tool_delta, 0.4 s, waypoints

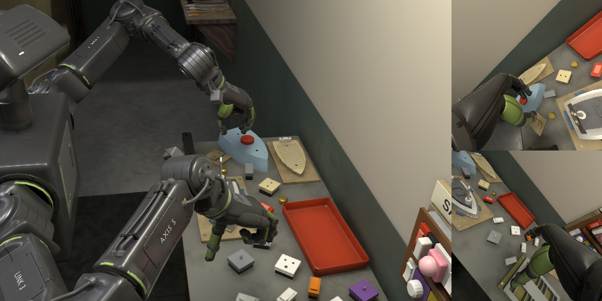R 40 627 646, 1 100 -1, 87 0 49, 96, tips 15 -12 123, 23 106 124, 6 106 125, -10 40 66, -21 39 60. L 38 635 1069, -5 99 13, -95 0 -33, 35, tips 15 -20 125, 23 -70 126, 6 -70 126, -10 -40 66, -21 -39 59. Base. Camera 782, 1 55 84, 100 -3 0

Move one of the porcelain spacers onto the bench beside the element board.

R500500500t500500500i500500500m500500500r500500500l500500500 L560550498501515516484t501491498i500504499m500504499r500500499l500500500 B500500500
